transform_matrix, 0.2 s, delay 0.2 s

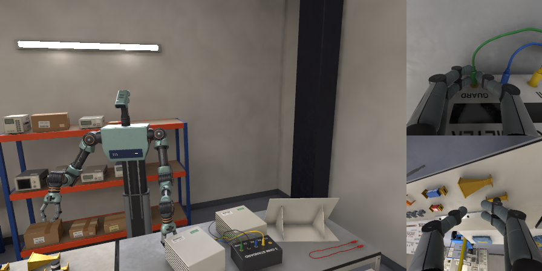R 488 -374 232, 39 -12 -91, 2 99 -12, 25, tips 0 -22 146, 12 20 147, -12 20 147. L 562 303 49, 13 8 -99, -43 90 1, 4, tips 0 10 144, 12 -11 146, -12 -11 145. Base. Camera 1818 392 939, -98 9 -19, 10 100 -2
right matrix: -0.922 0.023 0.386 0.488 -0.025 0.993 -0.120 -0.374 -0.386 -0.120 -0.915 0.232; gripper: 0.025; thumb: 0.000 -0.022 0.146; index: 0.012 0.020 0.147; middle: -0.012 0.020 0.147
left matrix: -0.895 -0.427 0.131 0.562 -0.420 0.904 0.077 0.303 -0.152 0.014 -0.988 0.049; gripper: 0.004; thumb: 0.000 0.010 0.144; index: 0.012 -0.011 0.146; middle: -0.012 -0.011 0.145
base: 0.000 0.000 0.000

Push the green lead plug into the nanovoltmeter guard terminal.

right matrix: -0.923 0.023 0.383 0.491 -0.026 0.992 -0.122 -0.372 -0.383 -0.123 -0.916 0.231
left matrix: -0.892 -0.427 0.151 0.576 -0.419 0.904 0.083 0.310 -0.172 0.011 -0.985 0.050; gripper: 0.000; thumb: 0.000 -0.014 0.131; index: 0.012 0.008 0.137; middle: -0.012 0.006 0.137
